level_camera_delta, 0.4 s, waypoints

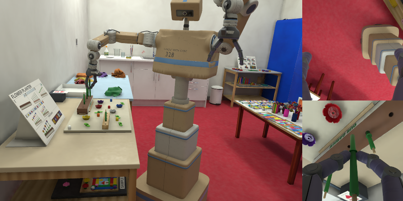R -424 378 1618, -16 98 12, -60 0 -80, 6, tips 0 -11 146, 0 12 146. L 343 87 1051, 0 100 0, -85 0 53, 126, tips 0 75 146, 0 -74 147. Base. Camera 562, 1 27 96, 100 -5 0

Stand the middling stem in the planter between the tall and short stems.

R453533546500530501494t500505498i500493497 L500500500 B500500500
